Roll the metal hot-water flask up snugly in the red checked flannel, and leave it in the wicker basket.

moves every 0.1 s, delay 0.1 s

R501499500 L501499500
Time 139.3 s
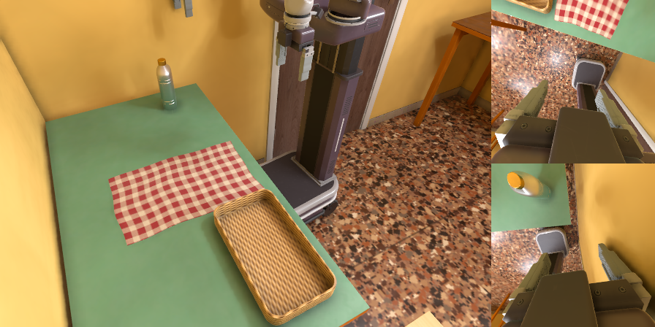C544 R440617585501600500446500584094e484506590 L535615466501600500447500585094e558498492

B502502499
B506508498
B512516497
L501501497 B518524495
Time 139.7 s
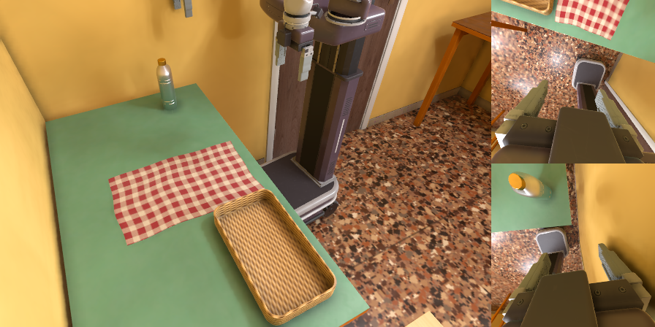C544 R440617583501600499447501585094e483506586 L534614463501600500447500585094e558498487

R501499495 B524531493
B529537491
B533542490
B536546490
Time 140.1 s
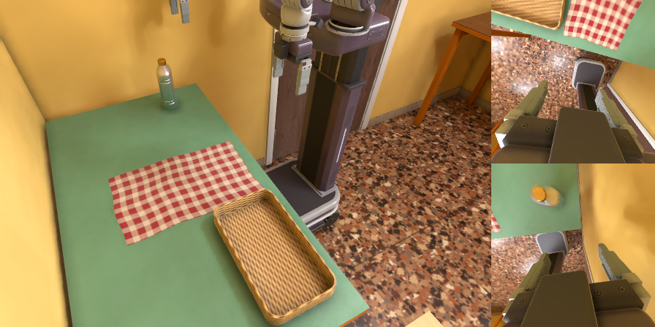C544 R438617565501600500449501586094e482506568 L529615442501600500449500586094e554498468

B538549489
B540551488
B541552488
B541552488
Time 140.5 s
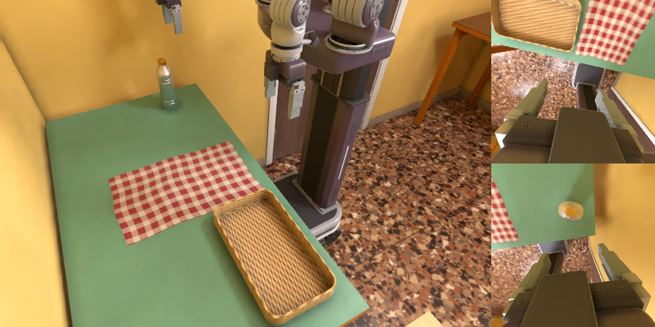C544 R435617541501600500452501588094e479506543 L522615415501600500452500588094e547498440

B539551488
B537548489
B534544490
B530539491
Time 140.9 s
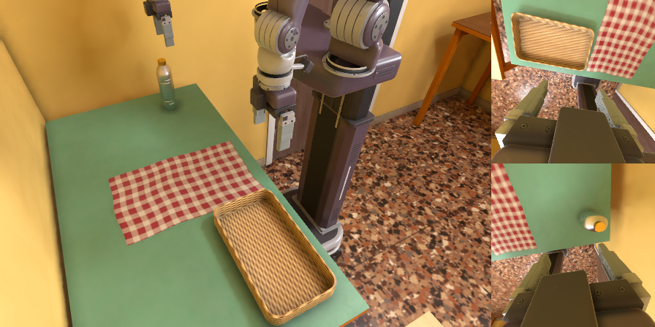C544 R432617518501600500455500589094e476506519 L514615389501600501455500590094e541498414

B525533493
B520526494
B515519496
B509511498
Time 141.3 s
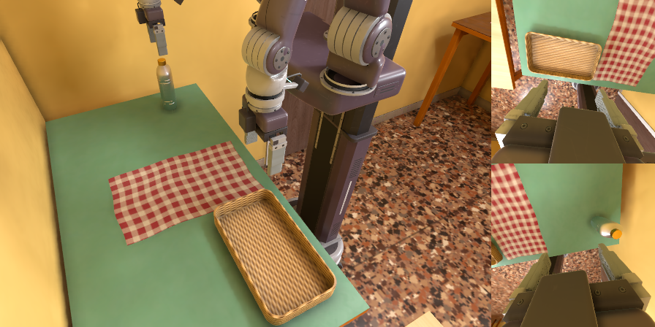C544 R430617505501600500457500590094e474506505 L509615375501600501457500590094e537498399

hold
hold
hold
hold
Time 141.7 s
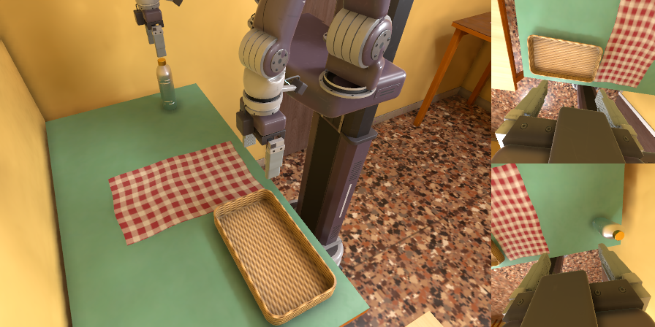C544 R430617505500600500457501590094e474506504 L509615375501600500457500590094e536498398

hold
hold
hold
hold
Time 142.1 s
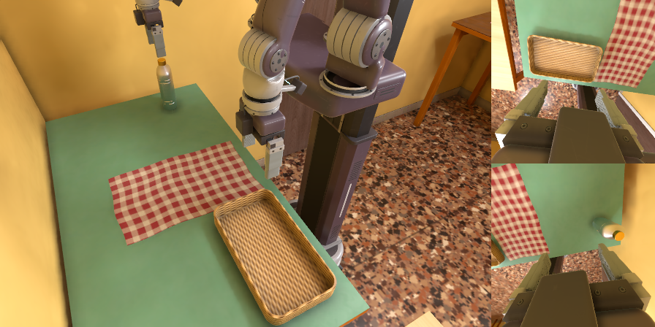C544 R429617504501600500457500590094e473506504 L509615374501600500457500590094e536498398

hold
R501503502502494505500 L501499501500522500500
R501508504505489509500 L501500500500543500500
R503509507505487511500 L501500499500550500500
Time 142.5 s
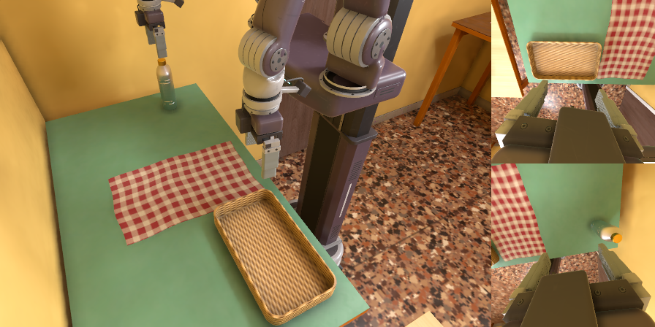C544 R429619506494600503450494586094e474506503 L509615375501600500489500599094e536498398

R506509510504487512500 L501499500500550500500
R511511517501489514500 L502499501500550500500
R515513526499491515500e498498520 L502499501500550500500e500501500
R518513531496496515500 L501499501500550500500
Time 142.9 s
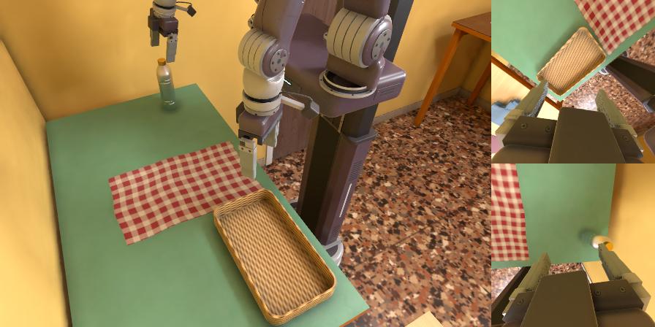C544 R433624513473596503438480576094e476505508 L509615374501600500562499579094e536498398

R519513531491500514500 L500502503500547500489
R518513530489504513500 L500513517500529500500
R516511527489507512500 L499524532500509501489
R513510523489509511500 L499529537
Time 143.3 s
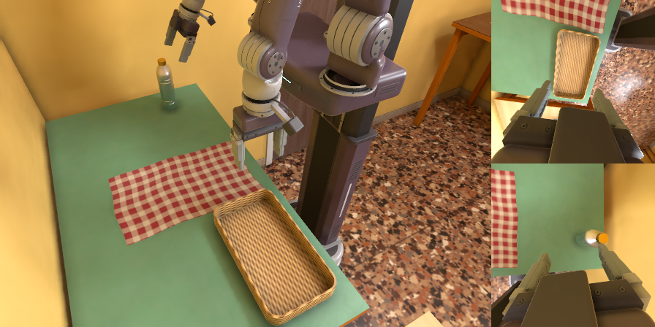C544 R441630526454588490446480582094e475510528 L508621382501600500590499543072e532500398

R511510520490509511500 L499531538500499501489
R509510519490509511500 L498531538
R508510517490509511500 L499530539500499501488
R506510515490509512500 L499530540e473524519
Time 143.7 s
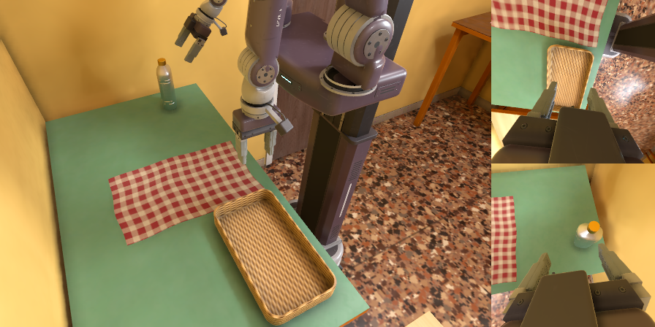C544 R444635534438577484461487591094e478522547 L507634398501600500590500543049e519509403

R505510514490509512500e512533539 L499530539501500501489
R504510512490508513500 L500530538
R502510511491507514500 L499527536
R501511510492506514500 L500517522
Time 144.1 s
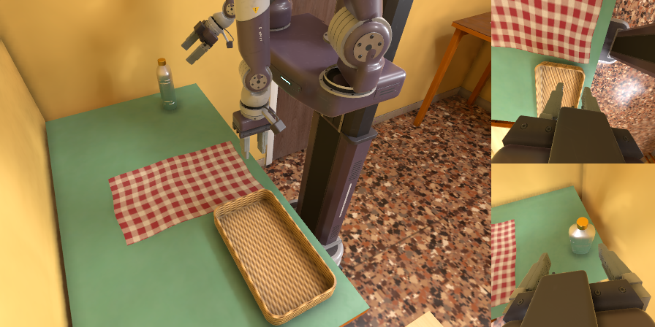C544 R445640540422560482474495596094e484537562 L507648415500600499590500543038e508521415

R500512508493505515500 L501505506
R499512506493504516500 Le533503500
R498512504494503516500 Le533502501
R499508502497502510500 L501500499500499500500
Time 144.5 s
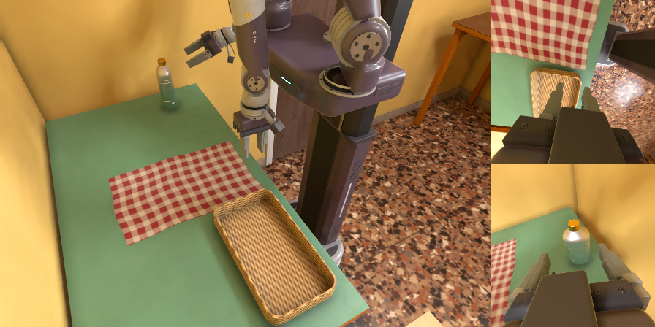C544 R444645544409538482481500598094e491557571 L507649417500600500590500543038e507522416

hold
hold
hold
hold
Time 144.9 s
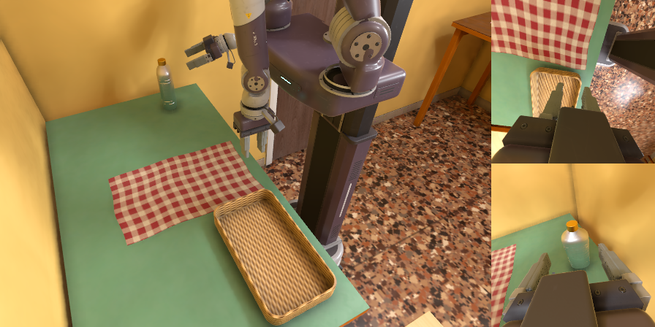C544 R444646544408535483482500598094e491560572 L507649417500600500590500544038e507522417

hold
L500499499
R501498499
L501500498
hold
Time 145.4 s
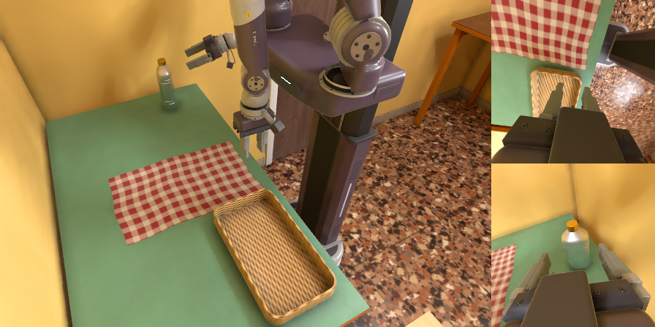C544 R444646544408536483481500598094e491559572 L507649417500600500590500544038e507522416

hold
hold
R500501499 L500501500
R500507499e500508500 L500507500e500508501
R501515499e500516500 L501516499e500516500
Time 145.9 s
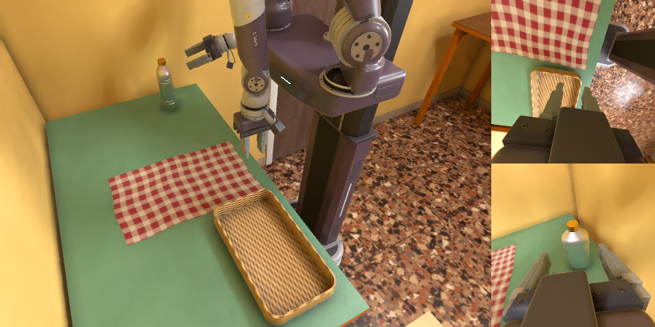C544 R444647544408536483481500598094e491561572 L507650417500600500590500544038e507524416

R501521499e500522500 L501522499e499522500
R501525499e500526501 L501526499e497526500
R501524499e500525500 L500524499e498524500
R500520499e500521500 L500520499e500520500
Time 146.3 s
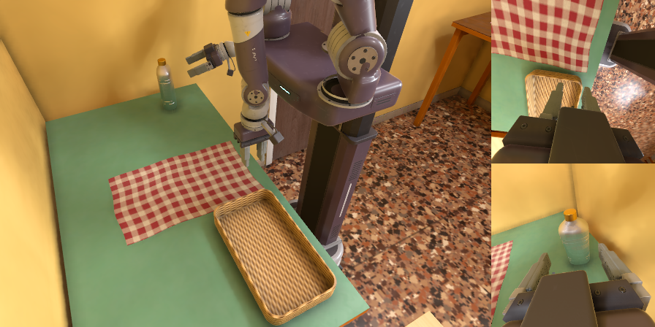C544 R444657544408536483481500598094e491572572 L507660417500600500590500544038e506535416

R500519500e499519500 L501519499e501519500
R501519499e500520500 L501520500e501520501
R501516499e501516500 L501516500e503517501
R501509500e500509500 L500509499e504509500
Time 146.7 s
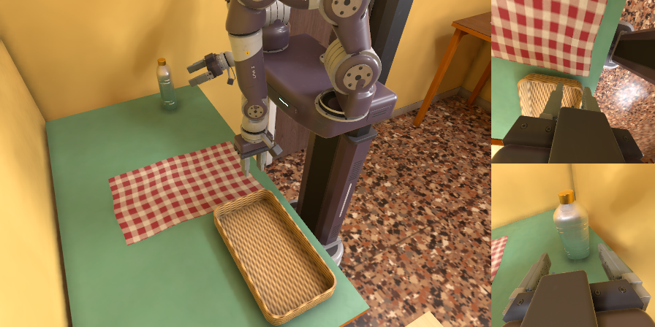C544 R444666544408536483481500598094e491580572 L507669417500600500590500544038e507543416

R501502499
hold
hold
hold
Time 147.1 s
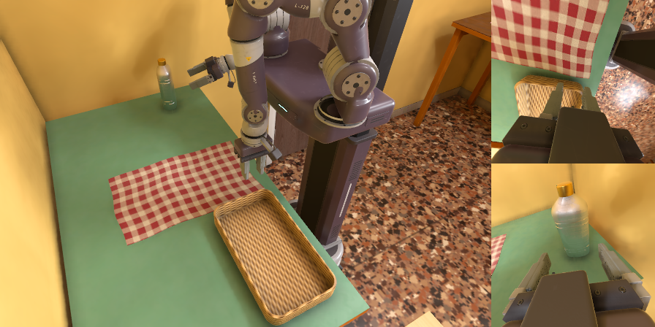C544 R444668544408536483482500598094e491581572 L507671417500600500590500544038e507544416

R478506498 L500501499
R457512496
R454514494 L499501498
R461513494501500500500
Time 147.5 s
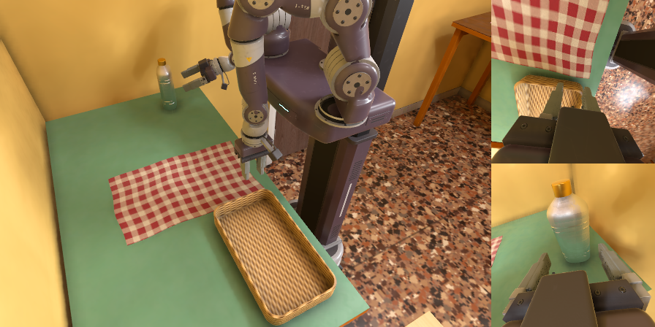C544 R432671543408535482481500598094e476584565 L507671417500600500590500544038e507544416

R470510494
R479507495
R485505496
R489504497
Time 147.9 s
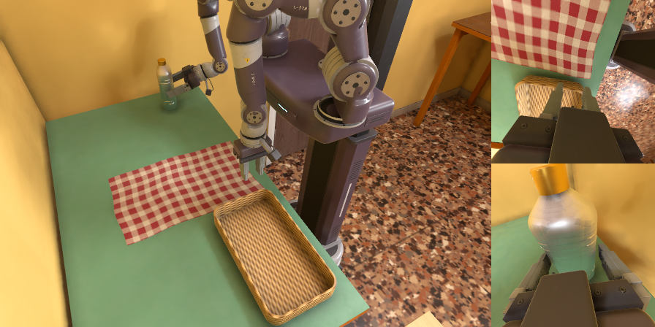C544 R420676541408535482481500598094e467588558 L506671416500600500590500544038e507544416

R492502498
R495501499
hold
R501500499
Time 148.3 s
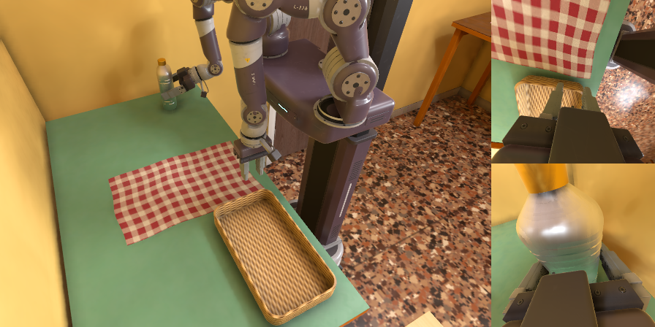C544 R416677540408536482481500598094e465588556 L506671416500600500590500544038e507544416

R501499499500500500476
hold
hold
hold
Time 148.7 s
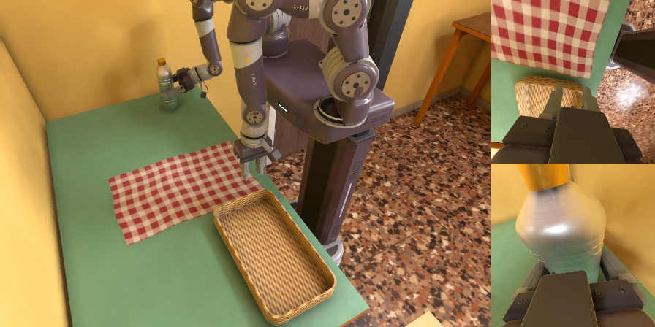C544 R416678540408536482481500598087e464588556 L506671416500600500590500544038e507544416

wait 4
L501499500
hold
hold
L502500500
hold
R501497500
R501492500
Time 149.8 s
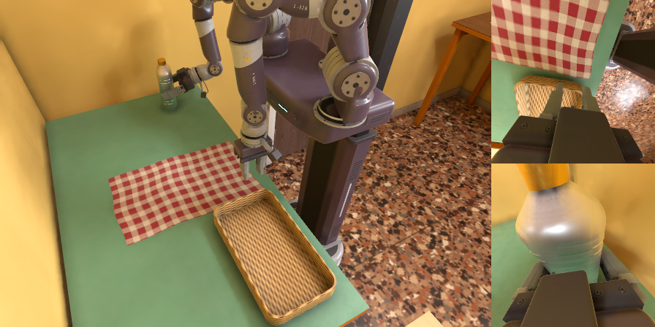C544 R416678540408536482481500598087e464588556 L507671417500600500590500544038e507544416

R501483500500500500500
R502474499
R503469497500499500500
R506476490502497494500
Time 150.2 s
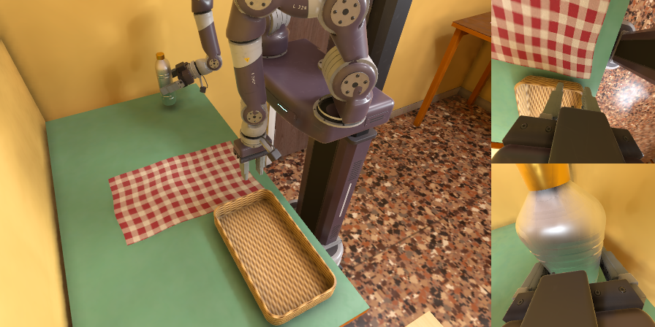C544 R416669540409537482481500598087e465578555 L507671417500600500590500544038e507544416

R508486482505494488500
R510491476506491486500
R512493473506490487500
R513493471506490487500
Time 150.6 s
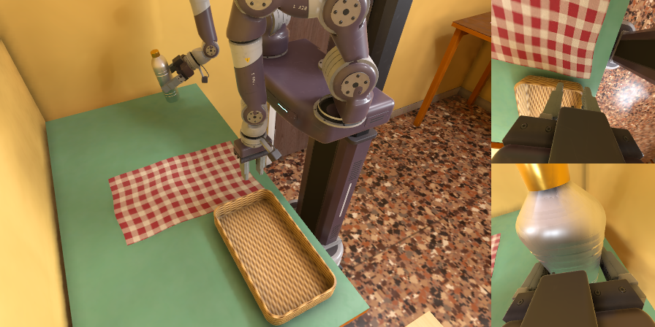C544 R420665530421556476469497595087e463564547 L507671417500600500590500544038e507544416

R514494470507489487500
R515495469507488489500
R515495468506487490500
R515495467506486490500
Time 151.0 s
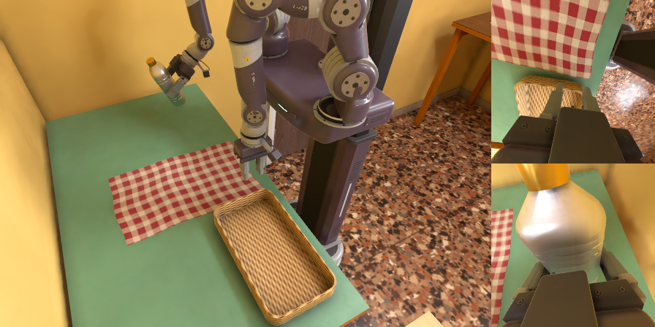C544 R426664517438573470452495588087e461553535 L507671417500600500590500544038e507544416

R515496468507486490500
R515497468507486491500
R515497468507485492500
R515498469507485493500
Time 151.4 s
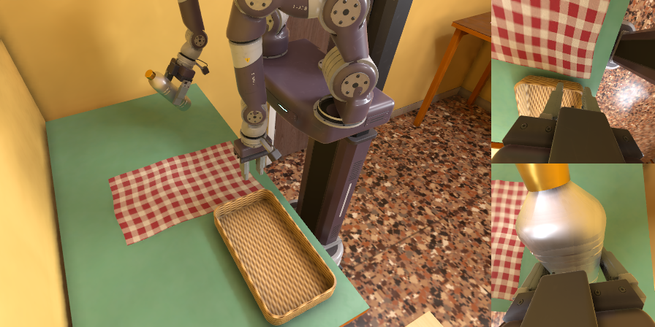C544 R432664503457584468433494574087e459546521 L507671417500600500590500544038e507544416

R514498470507485494500
R514498471507484495500
R514499471508484496500
R514500471508485496500
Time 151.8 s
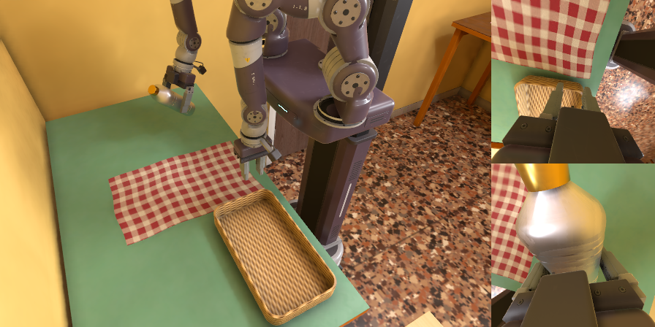C544 R438665490472591470417492555087e458543507 L507671417500600500590500544038e507544416

R514500472507485496500
R513500472507484496500
R513500473508484497500
R513501473508485498500
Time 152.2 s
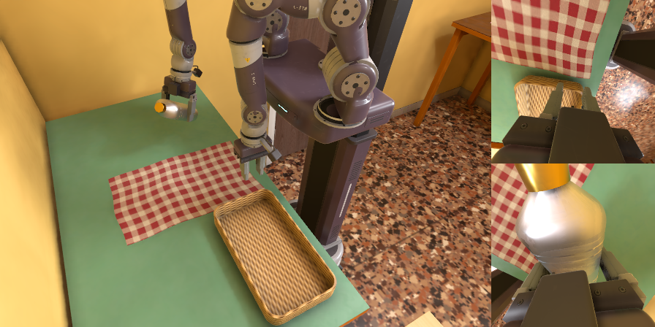C544 R443666477485596478406493532087e460542492 L507671416500600500590500544038e507544416

R513501473508485498500
R513502473508484498500
R512503473508484499500
R512504474508485499500
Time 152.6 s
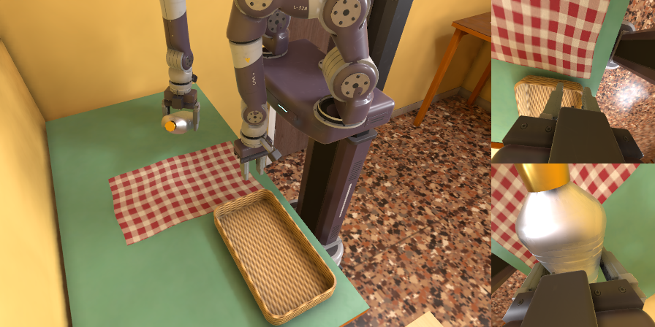C544 R448669465492599489401493507087e464543477 L507671416500600500590500544038e507544416

R512505474509485500500 L501499500
R512506474509485501500
R512507474510486500500
R512509474510486501500
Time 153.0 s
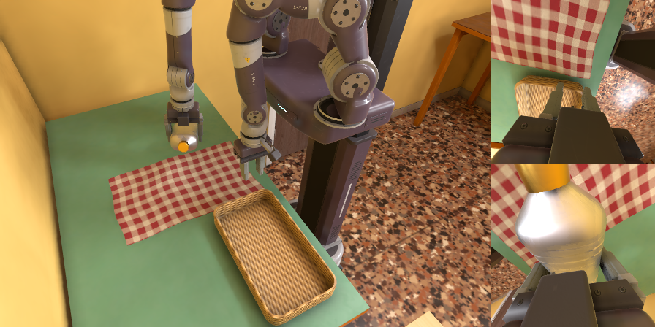C544 R453673453494600503402494483087e470548462 L507671416500600500590500544038e507544417

R511511474510487501500
R510513476511488502500
R509516477513488502500
R508519480514490503500
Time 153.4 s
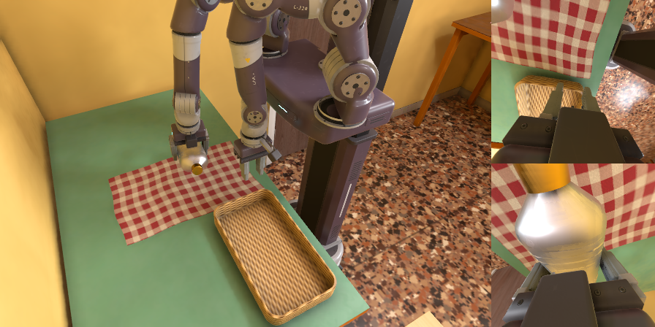C544 R457680443489597521407498463087e476558447 L507671416500600500590500544038e507544417

R507520484513492503500
R504519491507495502500
R502517497
R500512501499500500500
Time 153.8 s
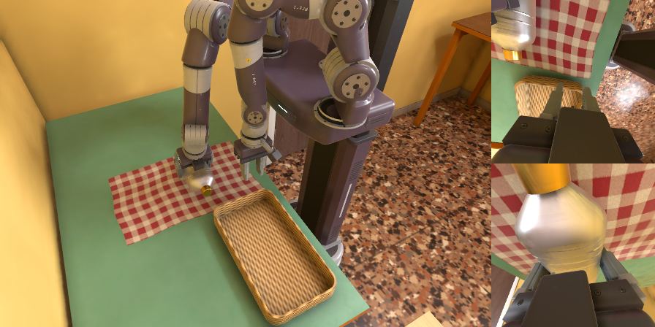C544 R459690438484593533410500456087e480571439 L507671416500600500590500544038e507544416

R500507501
R501504501
R501502500
hold
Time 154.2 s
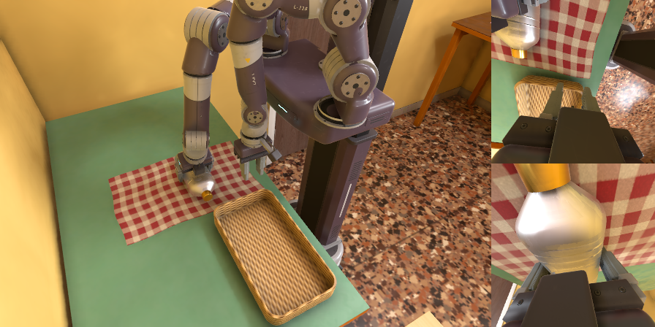C544 R458693438484593533410500456087e480574438 L507671416500600500590500544038e507544416

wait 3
L500499501
L500499502
hold
hold
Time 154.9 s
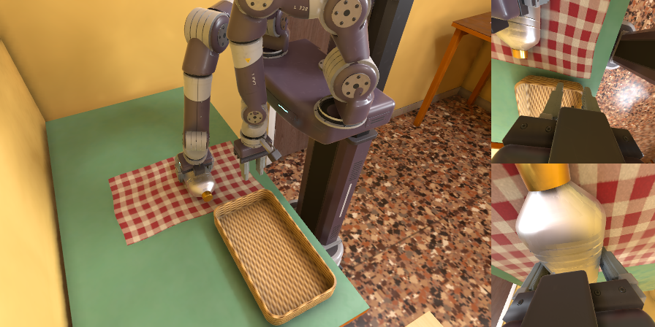C544 R458693438484593533410500456087e479574439 L507671416500600500590500544038e507544417

hold
R501501501500500500510
R501500501
hold
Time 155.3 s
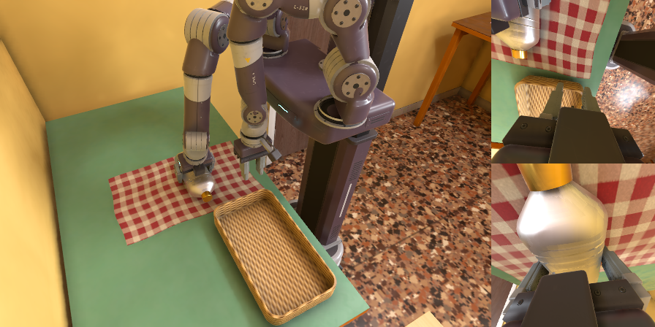C544 R459694438484593533410500456094e480574438 L507671417500600500590500544038e507544417

R501497500
R502489497
R504481494
R505477493
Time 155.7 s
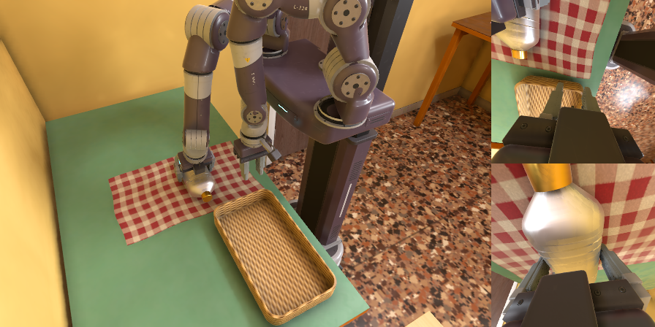C544 R459689436484593532410500456094e481570439 L506671417500600500590500544038e507544417

R505475494499500499500
R507470497494501495500
R510464504490502490485
R515465516488502487500
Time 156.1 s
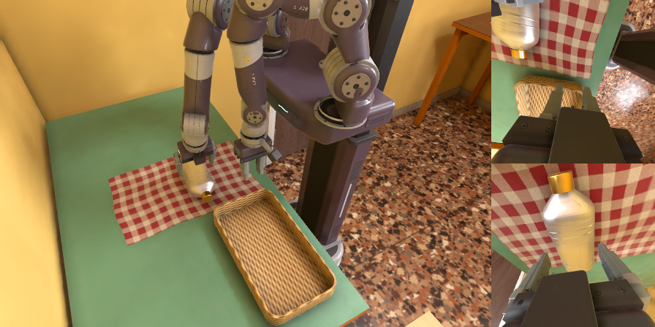C544 R462676435492597524410503457085e482556444 L507671416500600500590500544038e507544417

R520470527488503487475
R523480536490503490500
R524491542492503494482
R523502542495502499500
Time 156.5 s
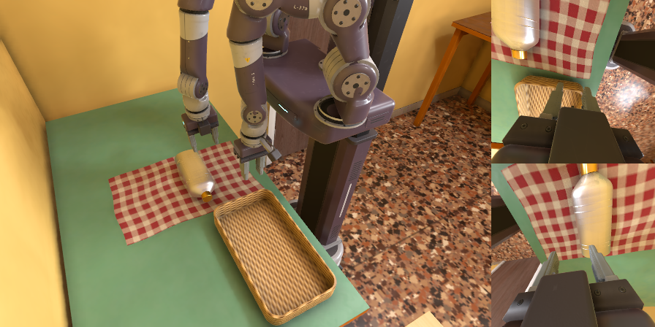C544 R472667449506600508409509460042e479542457 L507671417500600500590500544038e507544417

R521509539496501502496e499503516 Le499500500
R518514532497500502500 L501505504
R516518525 L502512509
R514520522499499501500 L502515512
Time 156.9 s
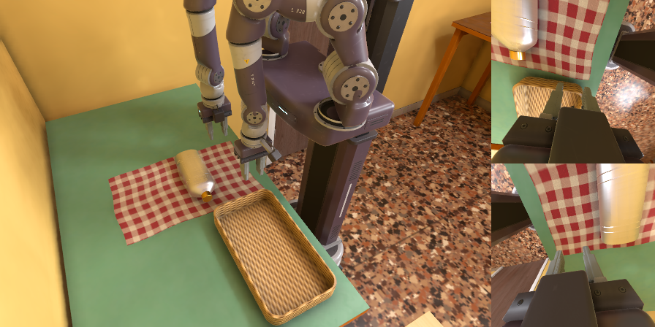C544 R480673464503600503409505460038e477546462 L507674418500600500590500544038e505547419

R514526519498498502500 L503519513
R515535517498497502500 L503523516
R512536512498497502500 L504524516
R507526506 L503523513
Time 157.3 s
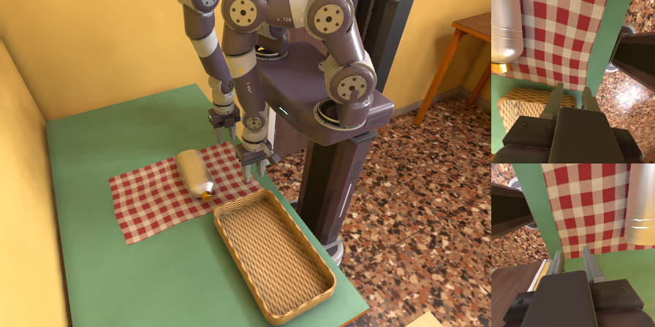C544 R485688471501600501410501456038e472563458 L508684425500600499590500544038e500557426

R503515502 L502522509
R501509500 L502519504
R501505500 L502514501501501500500
L501506500
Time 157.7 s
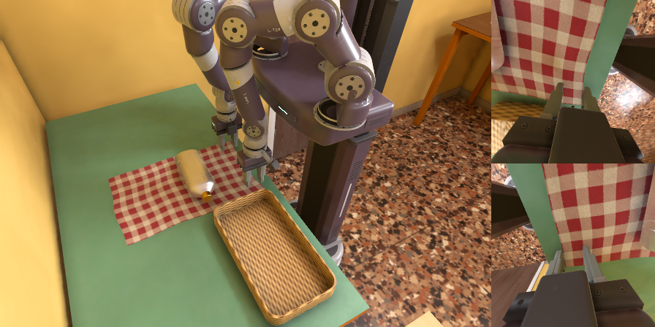C544 R485693472500600500410501456038e470569457 L508692427501600500590500543038e497567429

hold
hold
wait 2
L501500500
R500501500 L501501501
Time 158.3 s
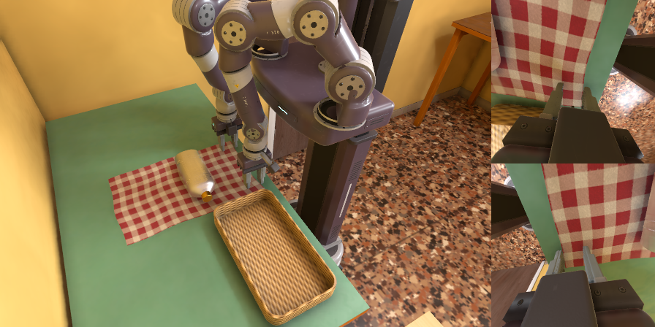C544 R485693472500600500410500456038e470569457 L508693427500600500590499543038e497567429

R500502500 L502502501
R500502500 L502503501
R501503500 L501503501
R501503500 L501503500
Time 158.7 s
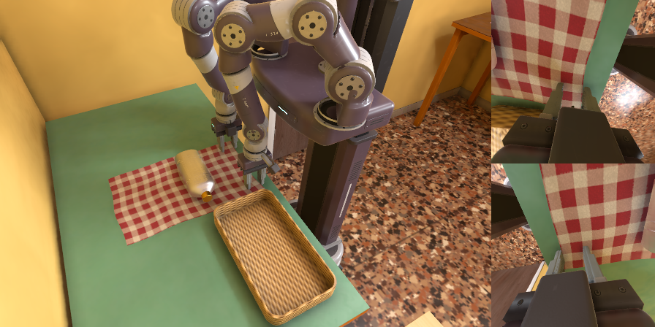C544 R485694471500600500410501456038e470571457 L508694427500600500590499543038e496568429

R501503500 L501503500
R501502500 L501502500
R501502500
hold
